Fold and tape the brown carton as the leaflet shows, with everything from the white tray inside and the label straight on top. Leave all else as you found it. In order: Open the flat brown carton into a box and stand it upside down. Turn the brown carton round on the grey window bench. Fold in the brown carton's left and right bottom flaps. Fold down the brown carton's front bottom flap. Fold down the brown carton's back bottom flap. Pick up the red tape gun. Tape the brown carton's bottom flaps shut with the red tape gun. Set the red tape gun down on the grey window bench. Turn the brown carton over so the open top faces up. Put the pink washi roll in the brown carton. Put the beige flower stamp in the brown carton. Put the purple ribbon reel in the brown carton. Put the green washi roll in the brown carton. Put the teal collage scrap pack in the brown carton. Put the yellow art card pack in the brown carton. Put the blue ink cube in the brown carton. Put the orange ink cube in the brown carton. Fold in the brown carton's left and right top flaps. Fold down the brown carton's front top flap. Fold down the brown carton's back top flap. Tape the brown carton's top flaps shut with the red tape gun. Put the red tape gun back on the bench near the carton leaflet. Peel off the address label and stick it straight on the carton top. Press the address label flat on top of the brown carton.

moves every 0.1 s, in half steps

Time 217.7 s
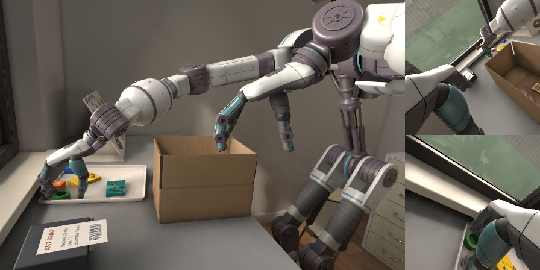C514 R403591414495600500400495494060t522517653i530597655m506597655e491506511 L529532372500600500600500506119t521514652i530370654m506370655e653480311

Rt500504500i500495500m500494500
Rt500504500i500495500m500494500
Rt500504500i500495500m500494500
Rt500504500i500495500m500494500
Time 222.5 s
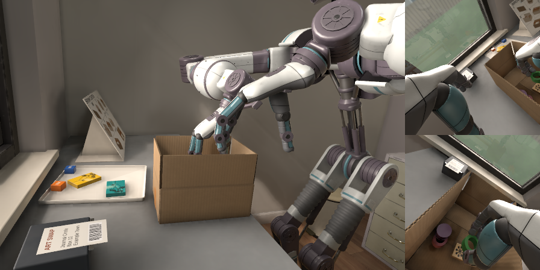C514 R510568429514599504404514476035t523527653i530583654m505582655e487496540 L529532372500600500600500506119t521514652i530370654m506370655e653480311

R500582500t500514498m501494499e508544501
R500566500498498501500i500493498e508536501
R502548499e506528501
R500526500m500494498e504514502
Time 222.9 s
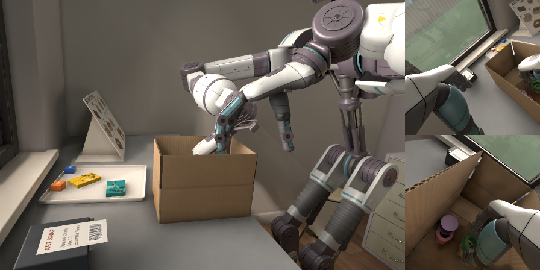C514 R510582429513599504404514475035t523527654i530583654m506582655e489504540 L529532371500600500600500506119t521514652i530370654m506370655e653480311

Rt500510498i500495499m500495498
hold
hold
hold
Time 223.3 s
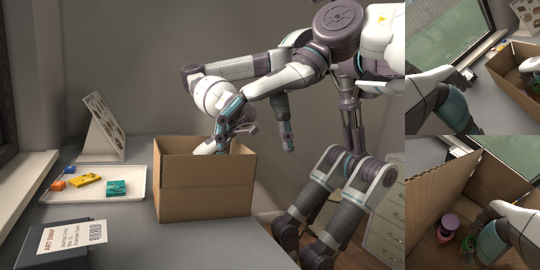C514 R510584429513599503404514475035t523527654i530583654m506582655e489505540 L529532372500600500600500506119t521514652i530370654m506370655e653480311

R500498500t500507499i499497499m500497499
Rt500502500i500499500m500499500
R500496500t500499500i500501500m500501500
R500496500
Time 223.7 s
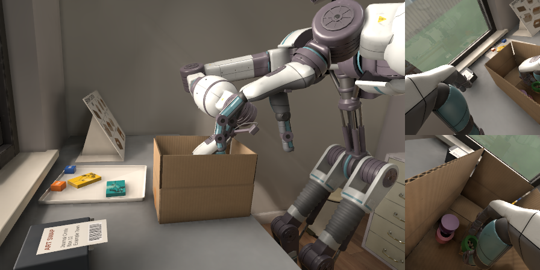C514 R510583429513599503404514475037t522526654i530584655m506583655e489505540 L529532372500600500600500506119t521514652i530370654m506370655e653480311

R500494500t500499500i500501500m500501500
R500490500i500501500m500501500
R500470500t500497500i500504500m500504500
R500448500t500494500i500508500m500509500e493470500
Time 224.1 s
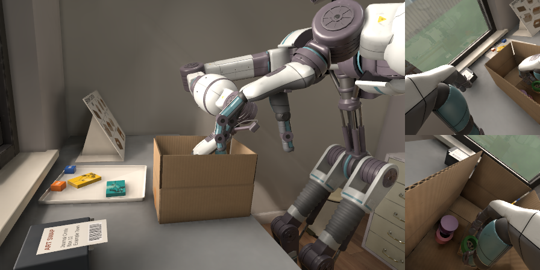C514 R510582429513599503404514475040t522525654i530585655m506585655e489504540 L529532372500600500600500506119t521514652i530370654m506370655e653480311

R500422500t499492499i500510500m500512499e490454500
R500406500t499491499i500511500m500512499e490446500
R500392500t499491500i500511500m500511500e490440500
R498390501502500499500t500490500i500511500m500510500e492438499
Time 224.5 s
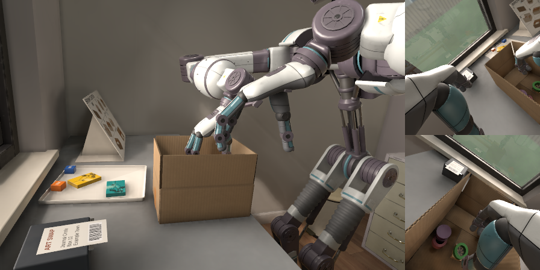C514 R510561429513599503404513475065t521514653i530599655m505600655e487493540 L529532371500600500600500506119t521514652i530370654m506370655e653480311

R490396500t500490500i500511500m500510500e492442503
R477406500t500491500i500510500m500510500e496446508
R457430503500500500500t500495500e499458521
R432450504t500499500e502468529
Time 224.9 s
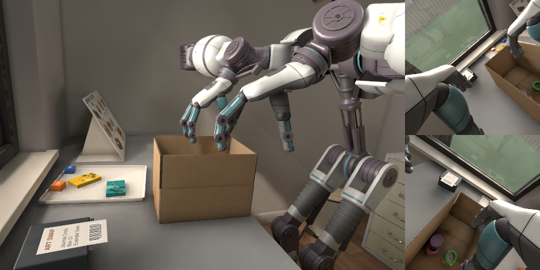C514 R507543429513599503404513475087t521504653i530611655m505611655e486481543 L529532371500600500600500506119t521514652i530370654m506370655e653480311

R411474505498500501500e504484535
R394488506e505492539
R386500507497500500500e505498536
R384500506496498501500e506500531
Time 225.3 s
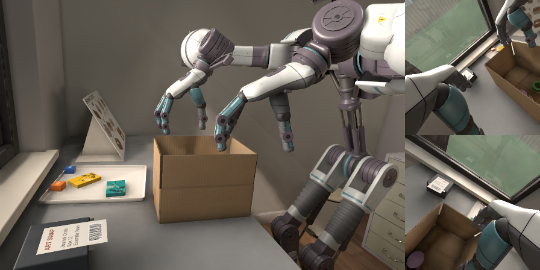C514 R484538430513599502404513475089t521504653i530613655m505613655e487479550 L529532372500600500600500506119t521514652i530370654m506370655e653480311

R384498506e505500526
R385498508495500504500e503502518
R385500508e503504513
R384500506496500505500e501504504
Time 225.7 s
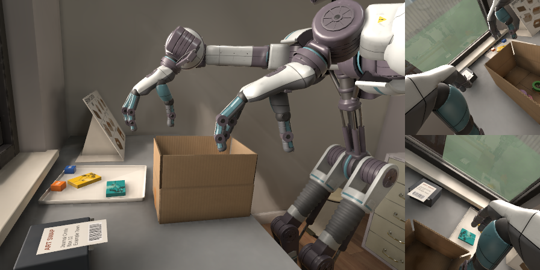C514 R460538431513599500404512474089t521504653i530613655m505613655e487479553 L529532372500600500600500506119t521514652i530370654m506370655e653480311

R388502505496498505500e500504497
R395512505495498504500e499510496
R414530503494498505500
R435552504494498505500
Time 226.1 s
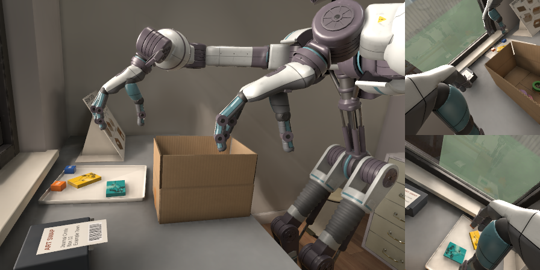C514 R438540432511599497404510472089t521504653i530613655m505613655e487481552 L529532372500600500600500506119t521514652i530370654m506370655e653480311

R462578504491498505500
R482598503489498506500e509554515
R497614502489498506500e511560514
R502614499489496506500e511562511
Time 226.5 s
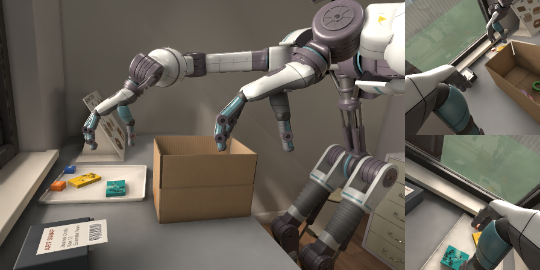C514 R432558433508599491405505470089t521504653i530613655m505613655e489491554 L529532372499600500600501506119t521514652i530370654m506370655e653480311

R504622499e512566506
R504614499495498504500e512560499
R503572498
hold
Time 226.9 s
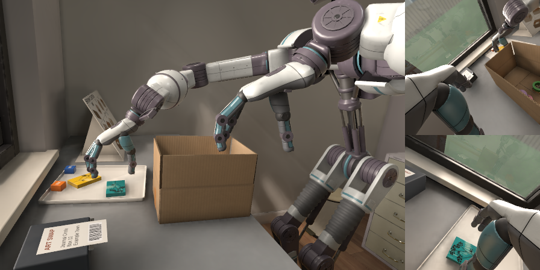C514 R433580432506599488405502468089t521504653i530613655m505613655e491503554 L529532371500600500600500506119t521514652i530370654m506370655e653480311

hold
hold
R501502502
hold
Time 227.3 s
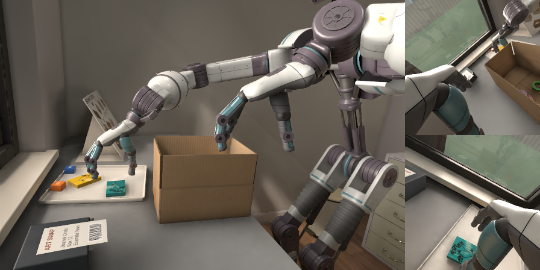C514 R433580432506599488405502469089t521504653i530613655m505613655e491503555 L529532372500600500600500506119t521514652i530370654m506370655e653480311

hold
R500502500
hold
hold
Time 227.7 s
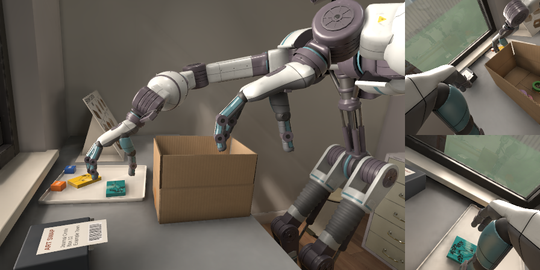C514 R433580433506599488405502469089t521504653i530613655m505613655e491503555 L529532372500600500600500506119t521514652i530370654m506370655e653480311

hold
R505514506500504500500t500504500i500497500m500497500
R510530510500508500500t500505500i500495500m500495500
R509540508t500505500
R504538502t500505500i500495500m500495500
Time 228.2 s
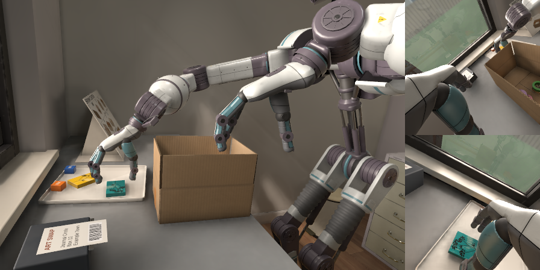C514 R434585434506599487404502472080t521508653i530608655m505609655e492506555 L529532372500600500600500506119t521514652i530370654m506370655e653480311

R502536499t500504500i500495500m500495500e504512495
R500528500t500504500i500495500m500495500
R498512501t500504500i500495500m500495500
Rt500504500i500495500m500495500
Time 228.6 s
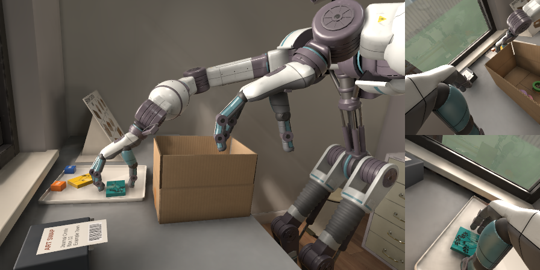C514 R434591434506599488404502472069t522513653i530602655m506603655e492509554 L529532371500600500600500506119t521514652i530370654m506370655e653480311

Rt500504500i500495500m500495500
R500500500t500504500i500495500m500494500
Rt500504500i500495500m500494500
Rt500504500i500495500m500494500
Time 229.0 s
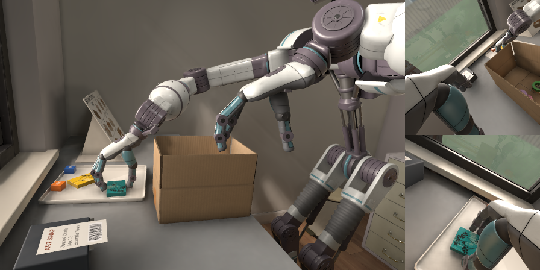C514 R434591434505599487404502472058t522517653i530596655m506596655e492509554 L529532372500600500600500506119t521514652i530370654m506370655e653480311

Rt500504500i500495500m500494500
Rt500499500i500495500m500499500
Rt500502500i500499500m500499499
Rt500508499i500497499m500498499
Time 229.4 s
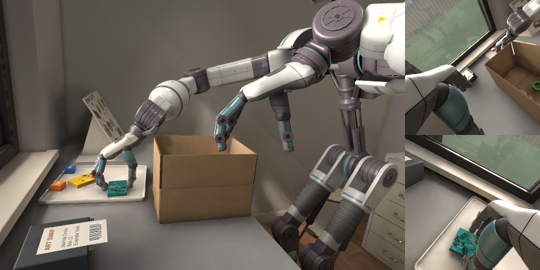C514 R434591434506599487404502472054t522518653i530592655m506593655e492509554 L529532372500600500600500506119t521514652i530370654m506370655e653480311

Rt500513499i500495499m500496499
R499498498t500513499i500494499
Rt501513499i499492499m500494499
hold
hold
